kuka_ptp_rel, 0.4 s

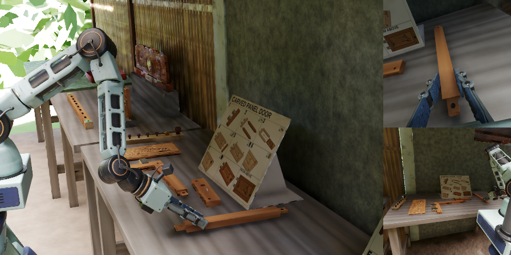R joints -1 54 -38 124 -46 -63 -146, 564 -184 37, 77 8 -63, 10 -100 0, 35. Torso joints 365. Base. Camera 315 -1568 686, 17 95 -26, 98 -19 -5

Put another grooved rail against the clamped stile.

PTP_REL {A1 -6.39, A2 -4.42, A3 -0.14, A4 7.22, A5 11.80, A6 5.68, A7 0.14}
GRIP(24.5)
